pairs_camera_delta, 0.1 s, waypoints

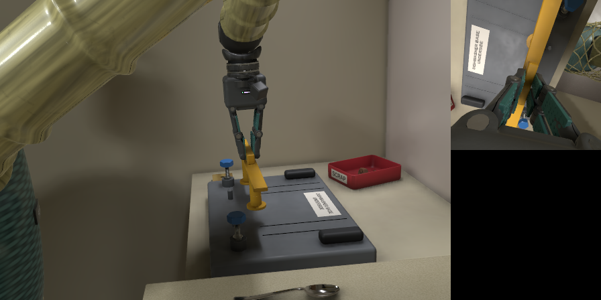R 47 -5 906, 8 96 27, -99 9 -4, 14. Base. Camera 380, -8 -96 -27

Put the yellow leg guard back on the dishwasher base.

position x=-38 y=+4 z=-3 rotation rx=-0.1 ry=+0.9 rz=+0.4 grip=-14 | base forward=+0 left=+0 turn_left=+0.0
